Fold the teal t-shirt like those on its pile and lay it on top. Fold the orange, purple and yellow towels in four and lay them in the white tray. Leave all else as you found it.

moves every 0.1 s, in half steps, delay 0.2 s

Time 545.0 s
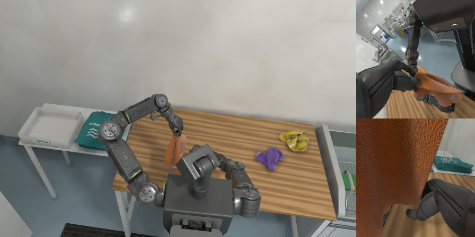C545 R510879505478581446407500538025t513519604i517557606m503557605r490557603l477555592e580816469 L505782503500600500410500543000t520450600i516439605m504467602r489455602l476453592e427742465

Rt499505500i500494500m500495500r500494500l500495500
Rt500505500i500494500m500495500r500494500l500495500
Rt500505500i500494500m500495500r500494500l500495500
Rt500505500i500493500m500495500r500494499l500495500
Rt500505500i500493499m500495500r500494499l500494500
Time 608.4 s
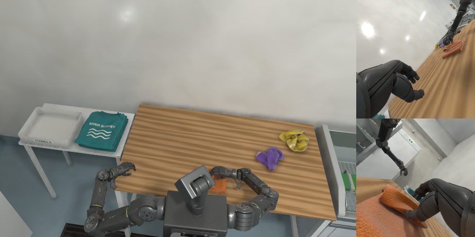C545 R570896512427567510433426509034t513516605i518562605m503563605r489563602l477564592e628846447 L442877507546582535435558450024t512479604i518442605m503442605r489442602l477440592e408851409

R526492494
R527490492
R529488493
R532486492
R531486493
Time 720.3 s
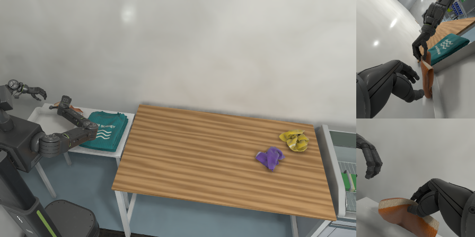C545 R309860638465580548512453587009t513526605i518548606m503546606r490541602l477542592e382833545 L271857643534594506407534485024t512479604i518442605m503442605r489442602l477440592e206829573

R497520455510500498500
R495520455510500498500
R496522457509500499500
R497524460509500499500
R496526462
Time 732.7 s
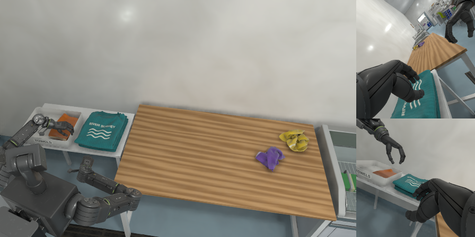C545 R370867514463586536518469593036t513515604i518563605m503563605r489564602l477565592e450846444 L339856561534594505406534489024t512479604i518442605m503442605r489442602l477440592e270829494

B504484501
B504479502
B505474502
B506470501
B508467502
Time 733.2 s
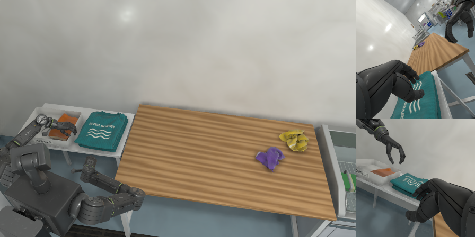C545 R376867513464586535517469594036t513515604i518563605m503563605r489564602l477565592e457846443 L344856561534594504407534489024t512479604i518442605m503442605r489442602l477440592e276829493

B509463502
B510458503
B510454503
B511451503
B512447503
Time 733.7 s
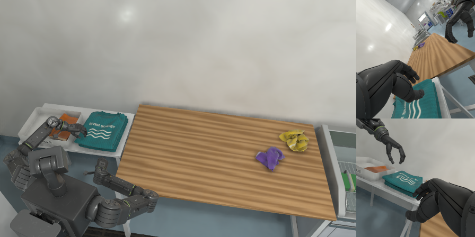C545 R394867510463586535517469594036t513515604i518563605m503563605r489564602l477565592e476846440 L362857558534594504407534488024t512479604i518442605m503442605r489442602l477440592e295829488

B513444503
B514441503
B514439503
B514436504
B515434504
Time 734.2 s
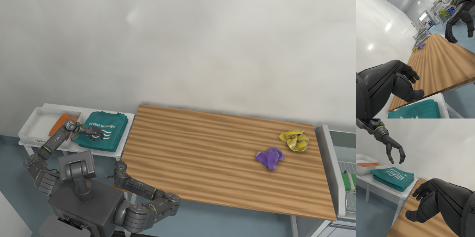C545 R423867505463586534515469594036t513515604i518563605m503563605r489564602l477565592e505846436 L390856552534594505407534487024t512479604i518442605m503442605r489442602l477440592e324829482

B516432504
B516431504
B516430504
B517429504
B517428505
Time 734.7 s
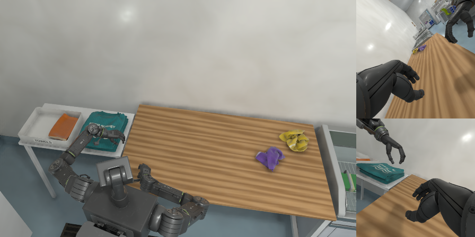C545 R458867499462586534514469594036t513515604i518563605m503563605r489564602l477565592e541846432 L425856546534594505407534486024t512479604i518442605m503442605r489442602l477440592e359829475

B517427505
B516427504
B517428504
B517429504
B516429504
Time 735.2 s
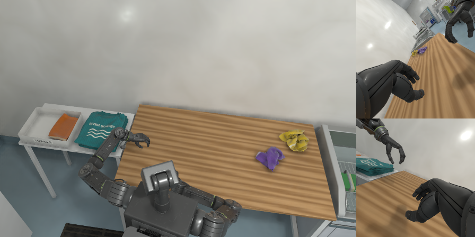C545 R499868494461586533513469594036t513515604i518563605m503563605r489564602l477565592e581846427 L465857540533594506407533484024t512479604i518442605m503442605r489442602l477440592e397829467

B515431504
B516433504
B516434504
B515436504
B514439504
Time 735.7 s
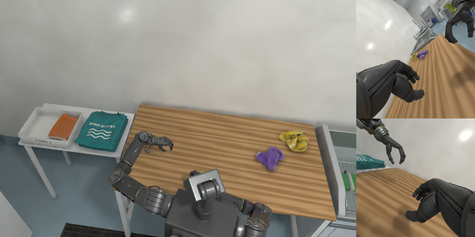C545 R534867488461586533511469595036t513515604i518563605m503563605r489564602l477565592e616846426 L500857534533594507408534483024t512479604i518442605m503442605r489442602l477440592e436829461

B513441503
B512444504
B512448503
B511452503
B510454502
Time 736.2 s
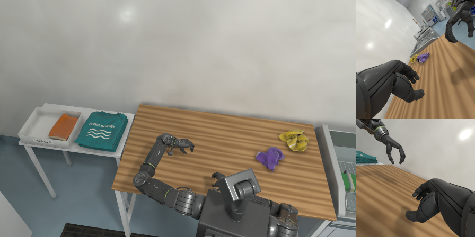C545 R566868486461586532510470595036t513515604i518563605m503563605r489564602l477565592e651846423 L531858531533594507408534481024t512479604i518442605m503442605r489442602l477440592e468829455

B509457502
B509462502
B508467502
B507471502
B506475502
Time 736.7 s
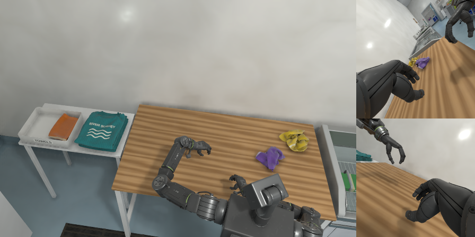C545 R591868482460586532509469595036t513515604i518563605m503563605r489564602l477565592e677846420 L556857527533594507408534481024t512479604i518442605m503442605r489442602l477440592e493829453

B505480502
B503485501
B502489500
B502493500
hold
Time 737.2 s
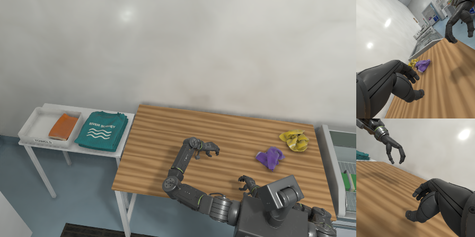C545 R603868481460586531508469595036t513515604i518563605m503563605r489564602l477565592e690846419 L567857526533594508408534480024t512479604i518442605m503442605r489442602l477440592e505829451

hold
hold
hold
hold
hold
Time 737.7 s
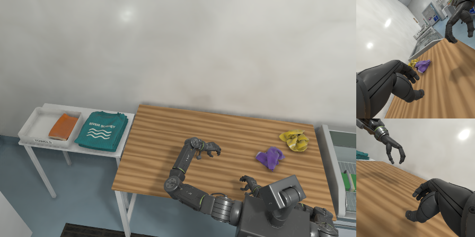C545 R604868481460586531508469595036t513515604i518563605m503563605r489564602l477565592e692846419 L568857526533594508408534480024t512479604i518442605m503442605r489442602l477440592e507829451

B502498501
B510491506
B521481513
B532473520
B538468523
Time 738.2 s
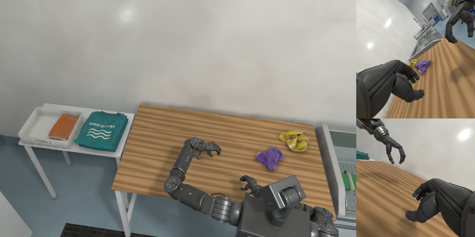C545 R605867482460586531507469595036t513515604i518563605m503563605r489564602l477565592e693846421 L569857526533594508408534479024t512479604i518442605m503442605r489442602l477440592e508829451

B538467523
B533471521
B525479516
B512489508
hold
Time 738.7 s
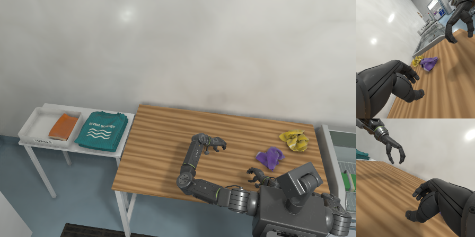C545 R619868496457586528500469595036t513515604i518563605m503563605r489564602l477565592e710846441 L579857537532594510410534472024t512479604i518442605m503442605r489442602l477440592e523829457

hold
hold
hold
hold
hold
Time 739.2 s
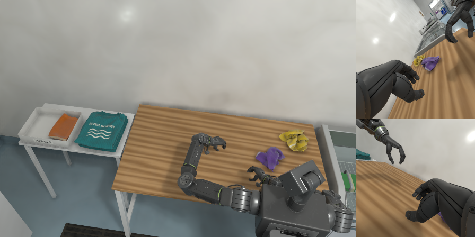C545 R619867497457586528498469595036t513515604i518563605m503563605r489564602l477565592e712846445 L578856537532594511411534471024t512479604i518442605m503442605r489442602l477440592e525829457

hold
hold
R502500496 L502500496
R503512499e500512500 L503510499e503514503
R503530499e499530502 L503528499e503532503
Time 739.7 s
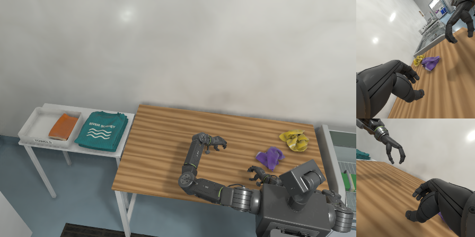C545 R619868497457586527499469595036t513515604i518563605m503563605r489564602l477565592e712846445 L579857538532594511411534471024t512479604i518442605m503442605r489442602l477440592e525829457

R503548499e500548500 L503546499e501548503
R501560498e498558499 L502560496e504558502
R501566498e499560497 L502566496e504562502
R501562498e499560497 L502564496e504562502
R502552496e499556502 L501552498e501556503
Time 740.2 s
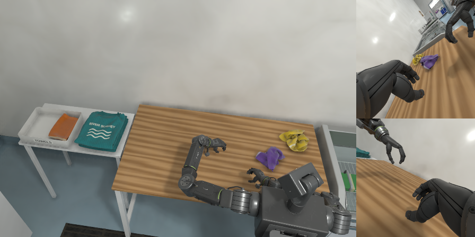C545 R620874498457586527499469595036t513515604i518563605m503563605r489564602l477565592e712852445 L579863538532594511411534471024t512479604i518442605m503442605r489442602l477440592e526835458

R503534497e500542504 L501532498e500544504
hold
L502504496
R501500498
hold
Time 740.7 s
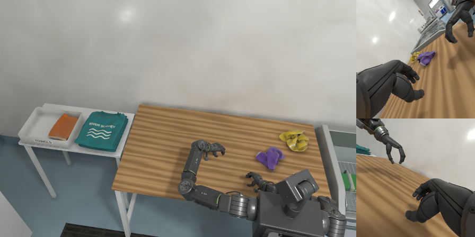C545 R620884498457586527499469595036t513515604i518563605m503563605r489564602l477565592e712862445 L579873538532594511411534471024t512479604i518442605m503442605r489442602l477440592e526846458

hold
R505500498
R530502500504502495500t500498500i500502500m500502500r500502500l500502500
R558502500511504489500
R581504503514506486500
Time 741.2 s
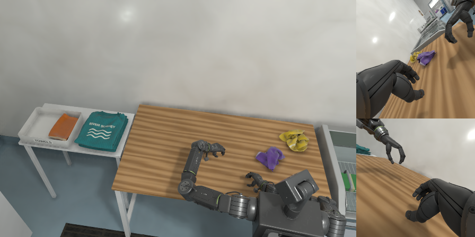C545 R620884498457586527499469595036t513515604i518563605m503563605r489564602l477565592e712862445 L579874538532594511411534471024t512479604i518442605m503442605r489442602l477440592e525846458

R589506505515506485500e564482472
R593506506515506485500e564478470
R593506506516506483500e563478468 L501498498
R594506504516506483500e561478463
R592506504516506483500e558480459
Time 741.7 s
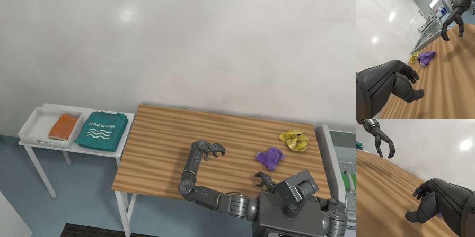C545 R636885499467587537499460592039t513513604i518565605m503565606r489566602l477567592e723860440 L579873538532594511411534471024t512479604i518442605m503442605r489442602l477440592e525846458

R592506504518506484500e556478458
R594506504518506484500
R593506506516506483500
R593506506515506485500
R593508506515506485500
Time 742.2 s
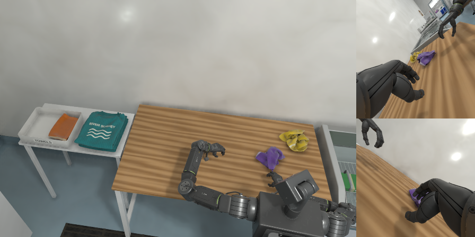C545 R655887501479585548497450586039t513513604i518565605m503565606r489566602l477567592e735856432 L579873538532594511411534471024t512479604i518442605m503442605r489442602l477440592e526846458

R594508504515506485500e540474456
R594508504516506483500e537474457
R587506504515506485500e533474462
R564504503512504488500
hold
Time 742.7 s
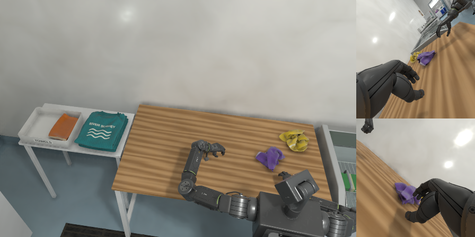C545 R675888503490581558494441581039t513513604i518565605m503565606r489566602l477567592e744851422 L579873538532594511411534471024t512479604i518442605m503442605r489442602l477440592e526846458

hold
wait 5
R499498497
hold
hold
L503498497
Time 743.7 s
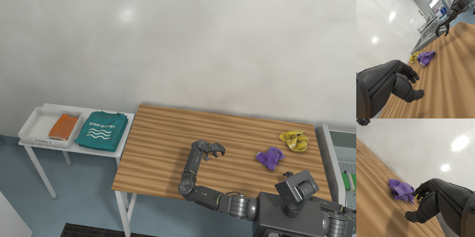C545 R681888503495579561493439579039t513513604i518565605m503565606r489566602l477567592e747849418 L579873538532594511411534471024t512479604i518442605m503442605r489442602l477440592e526846458

L512494498504504495500
R501498498 L529486497509508489500e505502504
L551474497517514479500e508502508
L573462496525518467500e509502510
L590448496531518457500e512504512
L603436497537516448500e515506515
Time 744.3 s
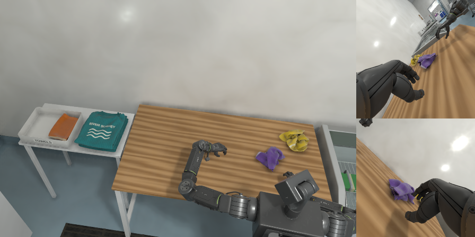C545 R681888503495579561493439579039t513513604i518565605m503565606r489566602l477567592e747849419 L583872538537592513411540476024t512479604i518442605m503442605r489442602l477440592e526846458

L611426499539510443500e519508517
L610422502539502438500e523510518
L605422509535492437500e524508521
L595430516527482440500e526508522
L586446523517472449500e526508522
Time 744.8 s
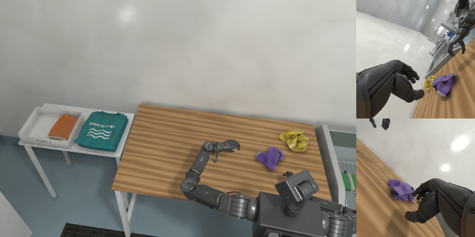C545 R681888504495579561493439579039t513513604i518565605m503565606r489566602l477567592e747849419 L605858539568568528430571498024t512479604i518442605m503442605r489442602l477440592e529847461

L577474528504464460500e528508522
L574504526493462475500e528508522
L571536521482462492500e528506522
L571564506473468508500e526504522
L572588489466478520500e526502520
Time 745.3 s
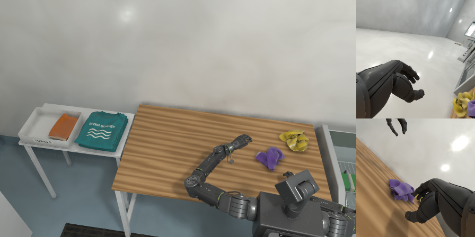C545 R681888503495579561493439579039t513513604i518565605m503565606r489566602l477567592e747849419 L621848544580539547457590499024t512479604i518442605m503442605r489442602l477440592e534848465

L570602468464490530500e525500519
L566606450463502537500e523500518
L559602436465512537500
L552590426468518534500
L543574427472520530500e514496514
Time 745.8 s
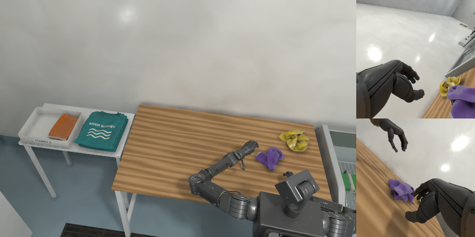C545 R681888503495579561493439579039t513513604i518565605m503565606r489566602l477567592e747849418 L637865543565558549450582471024t512479604i518442605m503442605r489442602l477440592e539849469

L533556436479520524500e514494514
L523538449484518517500e509494510
L515522465e506494507
L507510479e502496505
Le501498503
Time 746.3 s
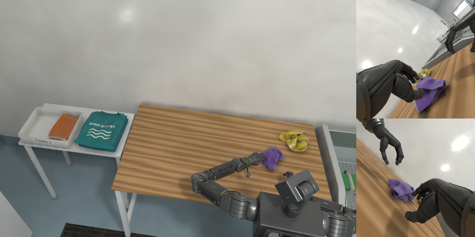C545 R681888503495579561493439579039t513513604i518565605m503565606r489566602l477567592e747849419 L645881529557577529431564466024t512479604i518442605m503442605r489442602l477440592e541849471

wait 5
L499496497
hold
hold
hold
L512508498504498495500
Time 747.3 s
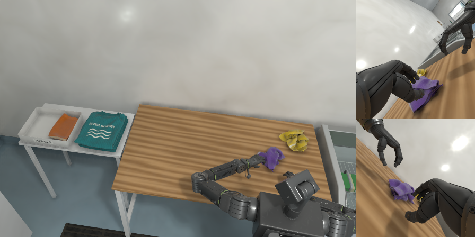C545 R681888503494579561493439579039t513513604i518565605m503565606r489566602l477567592e747849419 L646882527556579526429562466024t512479604i518442605m503442605r489442602l477440592e541849471

L522518500506496490500
L529526503508494486500
L533528505509494484500
L533530505510492482500
L533530505510492482500
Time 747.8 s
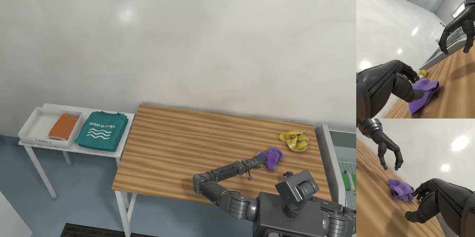C545 R681888503495579561493439579039t513513604i518565605m503565606r489566602l477567592e747849419 L649885528559575530433566467024t512479604i518442605m503442605r489442602l477440592e544851471

L533530503510492482500
L533530503510492482500
L533532503510492482500
L533530505509494484500
L528524505506496490500
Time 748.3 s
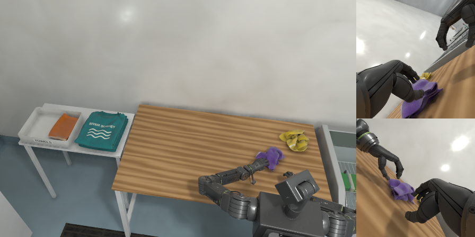C545 R681888503495579561493439579039t513513604i518565605m503565606r489566602l477567592e747849419 L656891529566565538444576468024t512479604i518442605m503442605r489442602l477440592e551856472

L521518507
L517516507
L514514508
L515514506
L514512508
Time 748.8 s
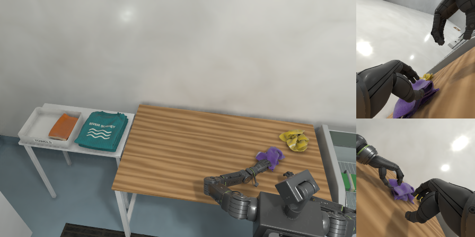C545 R681888503494579561493439579039t513513604i518565605m503565606r489566602l477567592e747849419 L661896531569559541449580470024t512479604i518442605m503442605r489442602l477440592e559860473

L514510508
L514504508
L512500507
L513498505
L513498505
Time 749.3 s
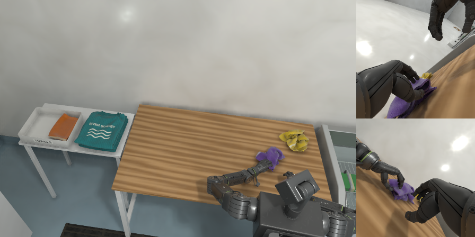C545 R681888503494579561493439579039t513513604i518565605m503565606r489566602l477567592e747849419 L664898533569559541449580470024t512479604i518442605m503442605r489442602l477440592e564860474

L513496505
L514496508
L514498508
L514498508
L512498507
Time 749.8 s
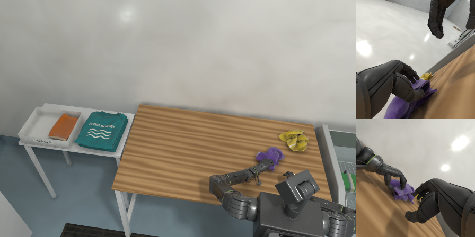C545 R681888503494579561493439579039t513513604i518565605m503565606r489566602l477567592e747849418 L667898535569559541449580470024t512479604i518442605m503442605r489442602l477440592e567860475

hold
hold
L501498498
hold
hold
L498498499t500496500i500505500m500505500r500506500l500505500
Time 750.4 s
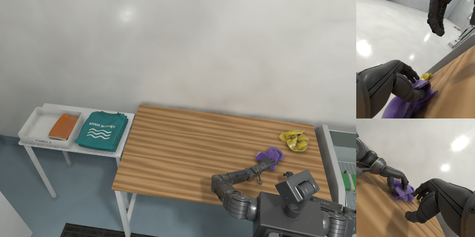C545 R681888503494579561493439579039t513513604i518565605m503565606r489566602l477567592e747849418 L670898536569559541449580470024t512479604i518442605m503442605r489442602l477440592e570859476

L498500499
L497500501i500505500m500505500r500506500l500505500
L497500501t500497500i500505500m500505500r500506500l500505500
L497500501t500497500i500505500m500505500r500506500l500505500
L497500501i500505500m500505500r500506500l500505500
L497502501t500497500i500505500m500505500r500506500l500506500
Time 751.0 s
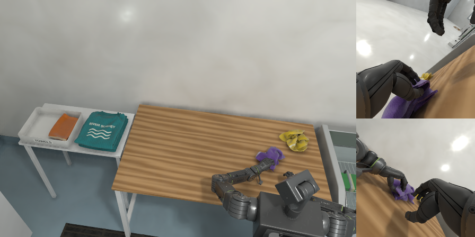C545 R681888503494579561493439579039t513513604i518565605m503565606r489566602l477567592e747849418 L669898536569559541449580470015t513475604i518448605m503448605r489449603l477446592e570859476

Lt500497500i500505500m500505500r500506500l500505500
Lt500497500i500506500m500505500r500506499l500506500
Lt500496500i500506499m500505499r500506499l500506500
Lt500496500i500507498m500506499l500506500
Lt500495500m500506500
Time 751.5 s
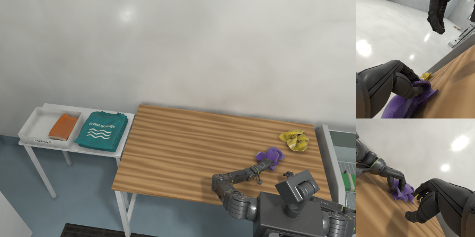C545 R681888503494579561493439579039t513513604i518565605m503565606r489566602l477567592e747849418 L669899537569559541449580470004t513471604i518455606m503455606r489458603l477454592e571859476

Lt500498500i500504499m500504500
Lt501485495i498508497m501504497
Lt503472488i497515493m501508494
Lt504464481i497520490m501511493
hold
Lt504466482
